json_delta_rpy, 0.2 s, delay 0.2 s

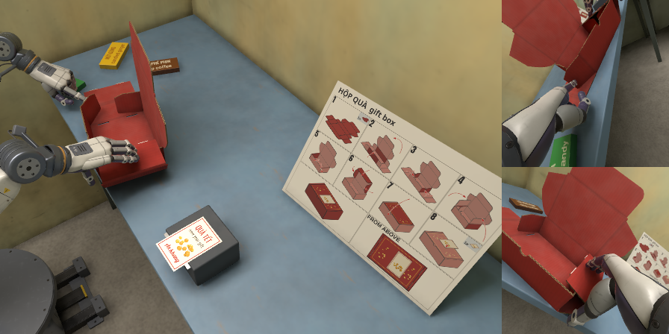R 560 -177 876, 27 13 -95, 94 17 29, 96, tips 15 -11 123, 21 106 124, 4 107 125, -12 106 121, -28 103 103. L 514 203 804, 17 -1 -99, -72 68 -13, 0, tips 38 -83 86, 27 -144 97, 6 -40 64, -10 -38 59, -22 -38 55. Camera 572 -894 1604, 30 58 -76, 89 -46 -1

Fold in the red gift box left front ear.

{"right": {"grip": 0.92, "middle": {"middle_x": -0.7, "middle_y": -1.2, "middle_z": -0.2}}, "left": {"position": {"x": 16.3, "y": -11.6, "z": 2.3}, "rotation": {"roll": 1.4, "pitch": 2.7, "yaw": -9.6}, "index": {"index_x": 0.6, "index_y": -1.4, "index_z": -2.2}}}
